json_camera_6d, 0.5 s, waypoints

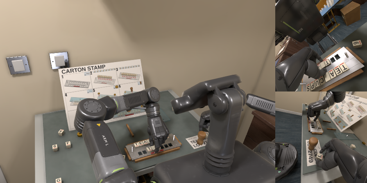R 329 199 1027, -13 96 25, -98 -16 11, 15, tips 15 26 124, 15 68 126, 6 44 74, -10 40 66, -22 39 60. L 71 240 930, -2 88 48, -35 -45 82, 16, tips 16 -26 124, 15 -68 126, 7 -45 63, -10 -43 56, -22 -42 51. Base. Camera 723, 4 -85 -52
{"right": {"position": [0.329, 0.199, 1.027], "rotation": [-0.147, 0.231, -0.962, -0.981, -0.159, 0.112], "gripper": 0.015, "thumb": [0.015, 0.026, 0.124], "index": [0.015, 0.068, 0.126], "middle": [0.006, 0.044, 0.074], "ring": [-0.010, 0.040, 0.066], "little": [-0.022, 0.039, 0.060]}, "left": {"position": [0.071, 0.240, 0.930], "rotation": [-0.935, 0.154, -0.318, -0.353, -0.450, 0.820], "gripper": 0.016, "thumb": [0.016, -0.026, 0.124], "index": [0.015, -0.068, 0.126], "middle": [0.007, -0.045, 0.063], "ring": [-0.010, -0.043, 0.056], "little": [-0.022, -0.042, 0.051]}, "base": [0.000, 0.000, 0.000]}

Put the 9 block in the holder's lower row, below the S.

{"right": {"position": [0.329, 0.199, 1.027], "rotation": [-0.147, 0.230, -0.962, -0.981, -0.158, 0.112], "gripper": 0.015, "thumb": [0.015, 0.026, 0.124], "index": [0.015, 0.068, 0.126], "middle": [0.006, 0.044, 0.074], "ring": [-0.010, 0.040, 0.066], "little": [-0.021, 0.039, 0.059]}, "left": {"position": [0.043, 0.210, 0.899], "rotation": [-0.830, 0.262, -0.493, -0.558, -0.401, 0.726], "gripper": 0.016, "thumb": [0.016, -0.025, 0.125], "index": [0.015, -0.068, 0.126], "middle": [0.007, -0.044, 0.068], "ring": [-0.010, -0.042, 0.060], "little": [-0.021, -0.041, 0.054]}, "base": [0.000, 0.000, 0.000]}
